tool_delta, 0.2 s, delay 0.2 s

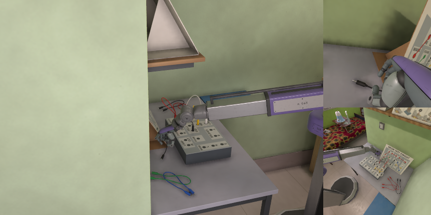R 14 1069 1590, -2 99 -11, -89 4 46, 9, tips 17 28 104, 18 68 105, 6 36 87, -9 31 78, -18 32 70. Base. Camera 1928, 0 47 88, 100 0 0

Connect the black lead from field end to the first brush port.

R498501517500500500500t500500500i500500500m500500500r500500499l501501500 B500500500
